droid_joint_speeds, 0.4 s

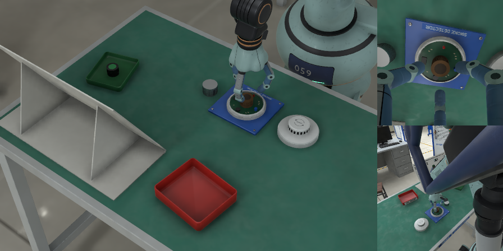R joints 8 6 119 2 44 -72, 371 -51 72, 0 0 -100, 45 89 0, 52, tips 0 -34 147, 30 17 147, -30 17 146. Torso joints 155. Base. Camera 1457 449 1172, -59 -37 -72, -51 86 -3

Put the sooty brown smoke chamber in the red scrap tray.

[-0.01, 0.10, 0.08, 0.01, -0.18, 0.00, 0.71, 0.000, 0.017, 0.000, -0.012, -0.007, 0.000, 0.009, -0.004, 0.000, 0.000, 0.000, 0.000, 0.000]
